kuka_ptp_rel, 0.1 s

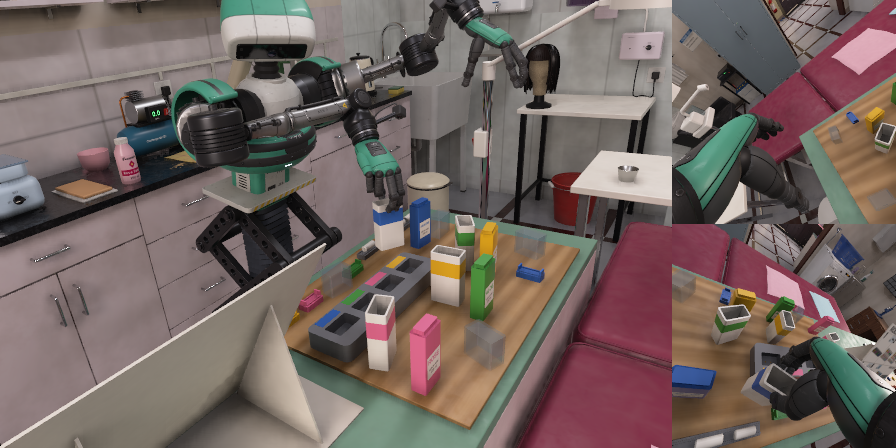R joints 107 38 -93 122 61 -103 111, 467 -91 153, 1 0 -100, 87 -50 0, 29, tips 15 24 124, 23 68 125, 6 68 125, -10 43 56, -22 42 51. L joints 116 42 -73 89 75 -93 45, 584 169 365, 1 -1 -100, -100 0 -1, 96, tips 15 12 123, 21 -106 124, 4 -106 125, -13 -107 122, -28 -104 102. Torso joints 209. Base. Camera 997 -918 546, -58 71 -40, 79 60 -9

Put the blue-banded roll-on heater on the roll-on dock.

R: PTP_REL {A1 0.02, A2 4.93, A3 0.36, A4 1.07, A5 -0.76, A6 3.12, A7 -5.88}
R: GRIP(14.2)
L: PTP_REL {A1 -0.03, A2 0.07, A3 0.01, A4 -0.01, A5 0.02, A6 0.04, A7 -0.06}
